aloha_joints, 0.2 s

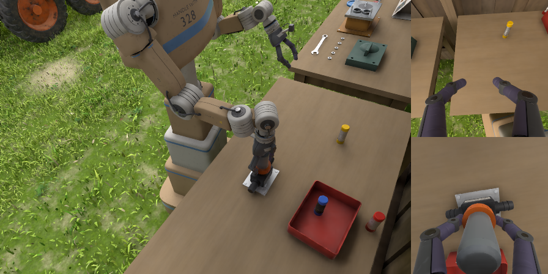R joints 25 -1 12 75 -32 -101 -46, 434 -289 931, 0 0 -100, 38 92 0, 51, tips 0 -35 146, 0 33 146. L joints -3 2 -15 125 7 -83 86, 417 193 1041, 61 -13 -78, -21 -98 0, 50, tips 0 33 146, 0 -33 146. Torso joints 688. Base. Camera 556 -841 1711, -35 58 -74, 91 40 -11
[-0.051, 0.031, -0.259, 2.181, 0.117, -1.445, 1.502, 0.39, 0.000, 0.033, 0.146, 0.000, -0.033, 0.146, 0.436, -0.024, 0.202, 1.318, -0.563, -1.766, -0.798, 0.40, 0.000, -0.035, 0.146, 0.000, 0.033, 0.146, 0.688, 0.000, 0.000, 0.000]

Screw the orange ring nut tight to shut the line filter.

[-0.052, 0.031, -0.258, 2.183, 0.117, -1.444, 1.501, 0.40, 0.000, 0.034, 0.146, 0.000, -0.033, 0.146, 0.405, -0.014, 0.121, 1.362, -0.326, -1.769, -0.433, 0.29, 0.000, -0.013, 0.141, 0.000, 0.000, 0.135, 0.688, 0.000, 0.000, 0.000]
